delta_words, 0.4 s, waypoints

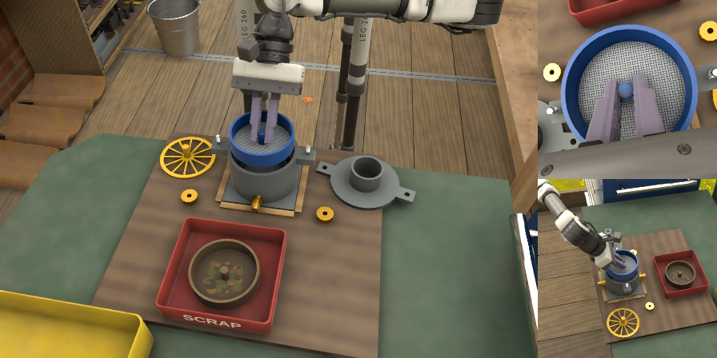R -28 533 542, -14 79 -59, -98 -1 22, 13. Camera 665, -2 77 64, 100 3 0

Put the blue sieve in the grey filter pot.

R right 1 down 23 close 5
